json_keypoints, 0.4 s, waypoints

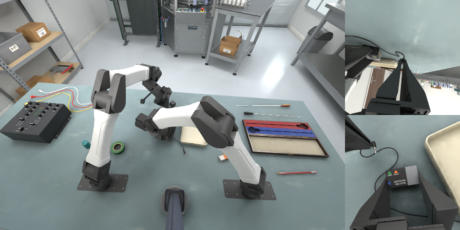R 376 35 17, 54 -24 -81, -36 -93 4, 60. L 465 62 34, -18 -68 -71, 96 -28 2, 5. Camera -84 3 640, 63 3 -78, 5 -100 0
{"right": {"points": [311.1, 64.4, 113.6, 390.2, 72.7, 15.3, 361.8, -1.8, 18.5]}, "left": {"points": [487.0, 143.6, 119.4, 477.1, 58.5, 34.4, 452.7, 65.6, 34.0]}}

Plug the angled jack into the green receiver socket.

{"right": {"points": [311.0, 64.0, 113.7, 388.3, 68.1, 15.6, 363.7, 2.8, 18.3]}, "left": {"points": [482.4, 130.6, 113.6, 464.1, 46.9, 28.9, 445.3, 53.9, 28.4]}}
